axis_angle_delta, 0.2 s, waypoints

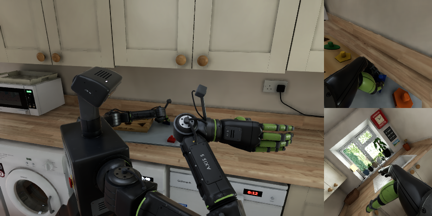R 403 -376 420, 99 1 -14, 3 -99 14, 96, tips 15 -12 123, 21 106 124, 4 106 125, -13 107 122, -28 104 102. L 650 514 44, 71 13 -70, 18 -98 0, 9, tips 15 -29 124, 16 -64 126, 7 -44 74, -10 -40 66, -21 -39 60. Base. Camera -110 -678 665, 48 80 -35, 86 -52 0

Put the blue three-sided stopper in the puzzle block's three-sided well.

right position: 0.0 0.0 0.0; rotation: -0.24 -0.97 0.08 0.1
left position: 0.0 0.0 0.1; gripper: 0.4; thumb: 0.0 -0.4 0.0; index: 0.0 0.5 0.0; middle: 0.0 0.0 0.0; ring: 0.0 0.0 0.0; little: 0.1 0.0 -0.1
base: 0.0 0.0 0.0
